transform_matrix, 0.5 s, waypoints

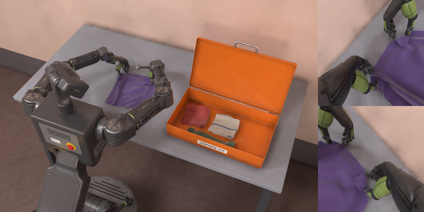R 671 -108 29, -3 7 -100, 91 42 0, 31, tips 15 24 124, 21 70 125, 4 70 125, -12 70 122, -28 71 109. L 660 82 26, -3 -5 -100, -92 40 1, 31, tips 15 -24 124, 21 -69 125, 4 -70 125, -12 -70 121, -28 -71 109. Base. Camera -785 -818 1562, 61 28 -74, 39 -92 -2
right matrix: -0.423 0.906 -0.033 0.671 0.903 0.424 0.066 -0.108 0.073 -0.002 -0.997 0.029; gripper: 0.031; thumb: 0.015 0.024 0.124; index: 0.021 0.070 0.125; middle: 0.004 0.070 0.125; ring: -0.012 0.070 0.122; little: -0.028 0.071 0.109
left matrix: -0.396 -0.918 -0.025 0.660 -0.917 0.397 -0.046 0.082 0.052 0.005 -0.999 0.026; gripper: 0.031; thumb: 0.015 -0.024 0.124; index: 0.021 -0.069 0.125; middle: 0.004 -0.070 0.125; ring: -0.012 -0.070 0.121; little: -0.028 -0.071 0.109
base: 0.000 0.000 0.000

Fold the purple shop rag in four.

right matrix: -0.375 0.927 -0.027 0.673 0.925 0.376 0.055 -0.123 0.061 -0.004 -0.998 0.079; index: 0.021 0.069 0.125; middle: 0.004 0.071 0.125; ring: -0.012 0.070 0.121; little: -0.028 0.072 0.109
left matrix: -0.347 -0.938 -0.023 0.659 -0.936 0.348 -0.048 0.096 0.053 0.005 -0.999 0.077; thumb: 0.015 -0.023 0.125; middle: 0.004 -0.069 0.125; ring: -0.013 -0.070 0.121; little: -0.028 -0.072 0.109
